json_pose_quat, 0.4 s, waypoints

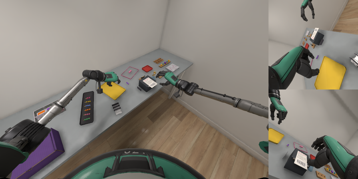R 586 -189 175, 53 44 -72, 55 46 69, 45, tips 15 17 124, 21 77 125, 4 77 125, -13 77 122, -27 79 109. L 566 152 151, 38 5 -92, -38 92 -10, 26, tips 15 -19 125, 16 -76 126, 6 -43 74, -10 -40 66, -22 -39 60. Base. Head 0 48. Camera 84 4 641, 66 0 -75, 0 -100 0
{"right": {"position": [0.586, -0.189, 0.175], "rotation": [0.157, 0.393, 0.841, 0.337], "gripper": 0.045, "thumb": [0.015, 0.017, 0.124], "index": [0.021, 0.077, 0.125], "middle": [0.004, 0.077, 0.125], "ring": [-0.013, 0.077, 0.122], "little": [-0.027, 0.079, 0.109]}, "left": {"position": [0.566, 0.152, 0.151], "rotation": [0.194, -0.199, 0.961, -0.013], "gripper": 0.026, "thumb": [0.015, -0.019, 0.125], "index": [0.016, -0.076, 0.126], "middle": [0.006, -0.043, 0.074], "ring": [-0.010, -0.040, 0.066], "little": [-0.022, -0.039, 0.060]}, "base": [0.000, 0.000, 0.000], "head": [0.000, 0.838]}

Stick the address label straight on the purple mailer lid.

{"right": {"position": [0.587, -0.192, 0.173], "rotation": [0.157, 0.393, 0.841, 0.338], "gripper": 0.044, "ring": [-0.012, 0.076, 0.122]}, "left": {"position": [0.568, 0.150, 0.151], "rotation": [0.187, -0.202, 0.961, -0.009], "middle": [0.006, -0.044, 0.074], "ring": [-0.009, -0.040, 0.066], "little": [-0.021, -0.038, 0.059]}, "base": [0.000, 0.000, 0.001]}
